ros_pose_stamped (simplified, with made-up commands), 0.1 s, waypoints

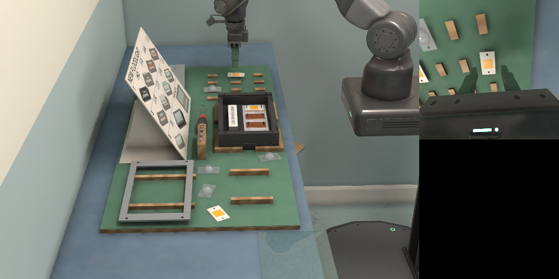R 504 -349 74, 0 0 -100, -8 -100 0, 45. Base. Camera 556 1758 932, 2 -87 -49, -100 -1 -3
pose: {position: {x: 0.5044, y: -0.3489, z: 0.0739}, orientation: {x: -0.999, y: 0.042, z: -0.001, w: 0.000}}
gripper: {position: 0.0451}
base: {forward: 0.0000, left: 0.0000, turn_left: 0.000}

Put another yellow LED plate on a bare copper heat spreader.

pose: {position: {x: 0.5030, y: -0.3471, z: 0.0444}, orientation: {x: -0.999, y: 0.042, z: -0.002, w: 0.003}}
base: {forward: -0.0001, left: -0.0007, turn_left: 0.000}
